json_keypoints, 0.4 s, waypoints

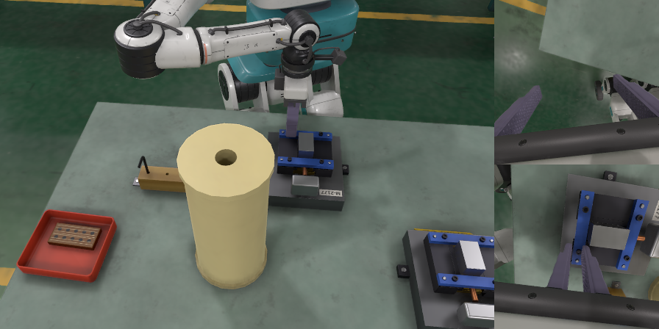R 320 -141 89, 3 0 -100, 90 -43 2, 18. L 400 363 292, 0 0 -100, 0 -100 0, 128. Base. Camera 951 -485 790, -61 22 -76, 34 94 0
{"right": {"points": [316.6, -141.8, 208.9, 302.7, -133.1, 88.5, 336.7, -149.3, 89.3]}, "left": {"points": [399.9, 362.9, 412.4, 399.8, 288.8, 292.4, 399.5, 436.8, 292.3]}, "base": [0.0, 0.0, 0.000]}

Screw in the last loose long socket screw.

{"right": {"points": [325.6, -150.4, 208.6, 309.7, -142.9, 88.7, 341.1, -157.7, 88.6]}, "left": {"points": [397.5, 362.3, 413.7, 397.7, 288.3, 293.7, 397.5, 436.3, 293.7]}, "base": [-0.9, -0.1, -0.001]}
